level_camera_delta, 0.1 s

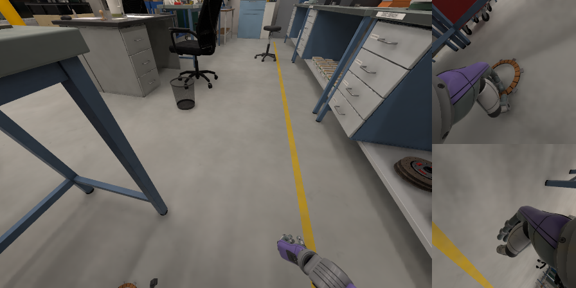R 302 669 140, 52 58 62, -80 58 13, 12, tips 13 23 124, 23 48 124, 7 52 124, -10 44 54. L -333 898 -46, -1 100 0, 100 1 0, 2, tips 18 -33 107, 19 -58 108, 7 -43 74, -10 -40 66. Base. Head 14 45. Camera 894, 0 70 71, 100 0 0

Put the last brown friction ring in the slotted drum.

R500500500500500500499t500500500i500499500m500501500r500500500 L502501501500500499498t500497498i500503498m500500497r500500497 B500500500
